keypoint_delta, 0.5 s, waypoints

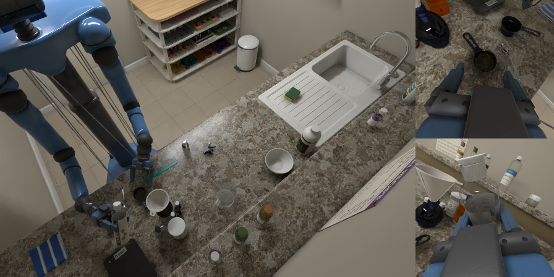R -422 1035 205, 91 -11 -40, -38 -60 -70, 60. L -402 1150 437, -16 64 -75, -98 0 20, 90. Base. Camera 1215, -4 86 52, 100 4 0

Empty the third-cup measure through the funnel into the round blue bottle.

R500500500498495496502502504 L491533457500502501500501501
